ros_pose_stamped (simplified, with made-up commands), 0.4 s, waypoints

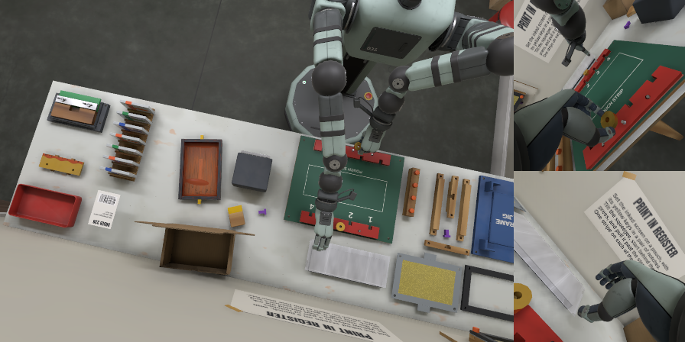R 760 -65 83, 49 4 -87, 87 8 49, 52, tips 13 7 105, 17 72 105, 3 71 105, -11 72 102. L 432 7 81, -1 0 -100, -100 0 1, 13, tips 12 -21 104, 12 -56 105, 5 -37 53, -8 -36 47. Base. Camera 756 -284 1097, -16 -3 -99, -22 97 1
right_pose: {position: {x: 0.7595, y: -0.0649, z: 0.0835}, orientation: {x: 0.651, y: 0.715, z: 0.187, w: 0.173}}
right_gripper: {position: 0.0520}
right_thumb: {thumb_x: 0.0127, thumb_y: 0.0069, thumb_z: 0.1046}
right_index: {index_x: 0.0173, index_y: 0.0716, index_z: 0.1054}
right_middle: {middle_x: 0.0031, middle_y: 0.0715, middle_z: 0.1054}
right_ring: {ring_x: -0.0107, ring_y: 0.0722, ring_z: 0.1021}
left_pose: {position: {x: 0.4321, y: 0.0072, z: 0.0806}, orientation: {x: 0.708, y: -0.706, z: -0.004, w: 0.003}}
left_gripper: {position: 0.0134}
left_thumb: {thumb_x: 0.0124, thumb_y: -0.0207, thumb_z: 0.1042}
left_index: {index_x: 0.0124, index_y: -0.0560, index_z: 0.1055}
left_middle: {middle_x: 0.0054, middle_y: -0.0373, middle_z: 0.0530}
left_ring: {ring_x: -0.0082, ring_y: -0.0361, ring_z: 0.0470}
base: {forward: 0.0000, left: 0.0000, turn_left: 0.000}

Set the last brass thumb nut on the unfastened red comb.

right_pose: {position: {x: 0.7588, y: -0.0644, z: 0.0831}, orientation: {x: 0.651, y: 0.715, z: 0.187, w: 0.173}}
right_thumb: {thumb_x: 0.0126, thumb_y: 0.0072, thumb_z: 0.1046}
right_index: {index_x: 0.0168, index_y: 0.0720, index_z: 0.1053}
right_ring: {ring_x: -0.0107, ring_y: 0.0725, ring_z: 0.1018}
left_pose: {position: {x: 0.4273, y: -0.0018, z: 0.0587}, orientation: {x: 0.708, y: -0.707, z: -0.003, w: 0.005}}
left_gripper: {position: 0.0003}
left_thumb: {thumb_x: 0.0134, thumb_y: -0.0278, thumb_z: 0.1022}
left_index: {index_x: 0.0136, index_y: -0.0487, index_z: 0.1034}
left_middle: {middle_x: 0.0053, middle_y: -0.0374, middle_z: 0.0530}
left_ring: {ring_x: -0.0082, ring_y: -0.0360, ring_z: 0.0478}
